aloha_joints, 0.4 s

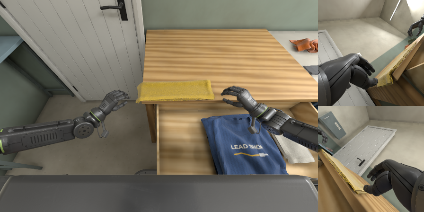R joints -17 81 -20 108 37 37 26, 454 -296 193, 60 55 -58, 43 39 81, 19, tips 13 23 104, 18 55 105, 3 56 105, -11 56 102, -23 57 92. L joints 51 72 -97 120 83 37 -28, 447 149 178, 63 -54 -56, -39 40 -83, 16, tips 13 -26 104, 18 -55 106, 4 -54 105, -11 -54 102, -23 -55 91. Torso joints 661. Base. Head 0 57. Camera 122 -1 636, 54 0 -84, 0 -100 0
[0.887, 1.251, -1.701, 2.102, 1.444, 0.642, -0.488, 0.20, 0.013, -0.026, 0.104, 0.018, -0.055, 0.106, 0.004, -0.054, 0.105, -0.011, -0.054, 0.102, -0.023, -0.055, 0.091, -0.296, 1.421, -0.341, 1.877, 0.651, 0.647, 0.456, 0.24, 0.013, 0.023, 0.104, 0.018, 0.055, 0.105, 0.003, 0.056, 0.105, -0.011, 0.056, 0.102, -0.023, 0.057, 0.092, 0.661, 0.000, 0.000, 0.000, 0.000, 1.001]

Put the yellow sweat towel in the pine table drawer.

[0.885, 1.249, -1.696, 2.058, 1.285, 0.677, -0.631, 0.16, 0.013, -0.026, 0.104, 0.018, -0.052, 0.105, 0.003, -0.053, 0.105, -0.011, -0.055, 0.102, -0.024, -0.055, 0.091, -0.317, 1.752, -0.386, 1.914, 0.870, 0.765, 0.455, 0.24, 0.012, 0.023, 0.105, 0.018, 0.055, 0.105, 0.003, 0.055, 0.105, -0.011, 0.056, 0.102, -0.023, 0.057, 0.092, 0.661, 0.000, 0.000, 0.000, 0.000, 1.000]
